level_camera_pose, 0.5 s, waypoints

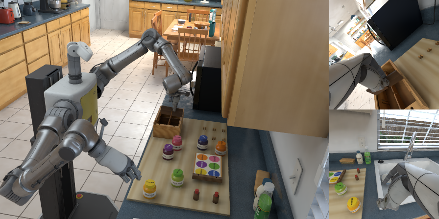R -79 684 854, 31 86 40, 79 0 -61, 31, tips 13 18 134, 17 83 135, 7 47 81, -11 43 72. L 97 745 1501, -4 99 10, -22 9 -97, 0, tips 17 -43 134, 18 -56 136, 7 -49 67, -11 -47 60. Base. Camera 907, 3 45 89, 100 -6 0
R480671463531586540579500439031t500500500i500500500m500500500r500500500 L524686625496599510478509403000t500500500i500500500m500500500r500500500 B500500500

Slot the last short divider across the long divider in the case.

Rm500499500 L521687625494599510483509402000t505462479i508537476m500501501
